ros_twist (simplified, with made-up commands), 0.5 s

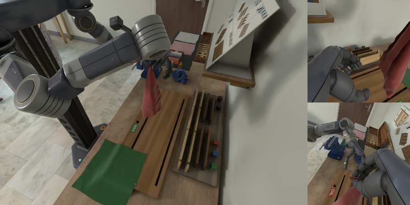R 531 -13 413, -33 19 -93, 8 98 17, 0, tips 15 43 123, 21 57 125, 4 58 125, -13 52 122, -27 54 109. L 525 139 252, -2 -73 -68, -97 17 -15, 50, tips 15 -15 124, 21 -79 125, 4 -80 125, -13 -79 121, -28 -81 110. Base. Camera 715 -454 720, -23 64 -74, 94 35 1

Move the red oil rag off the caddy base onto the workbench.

right_twist: {linear: {x: -0.001, y: 0.000, z: 0.000}, angular: {x: 0.00, y: 0.00, z: 0.00}}
right_gripper: {position: 0.000}
right_thumb: {thumb_x: 0.000, thumb_y: 0.000, thumb_z: 0.000}
right_index: {index_x: 0.000, index_y: 0.000, index_z: 0.000}
right_middle: {middle_x: 0.000, middle_y: 0.000, middle_z: 0.000}
right_ring: {ring_x: 0.000, ring_y: 0.000, ring_z: 0.000}
right_little: {little_x: 0.000, little_y: 0.000, little_z: 0.000}
left_twist: {linear: {x: 0.085, y: -0.069, z: -0.006}, angular: {x: -0.16, y: 0.16, z: 0.03}}
left_gripper: {position: 0.039}
left_thumb: {thumb_x: 0.000, thumb_y: -0.012, thumb_z: -0.001}
left_index: {index_x: 0.000, index_y: 0.007, index_z: 0.000}
left_middle: {middle_x: 0.000, middle_y: 0.007, middle_z: -0.001}
left_ring: {ring_x: 0.000, ring_y: 0.005, ring_z: 0.000}
left_little: {little_x: 0.000, little_y: 0.006, little_z: 0.000}
cmd_vel: {linear: {x: 0.000, y: 0.000}, angular: {z: 0.000}}
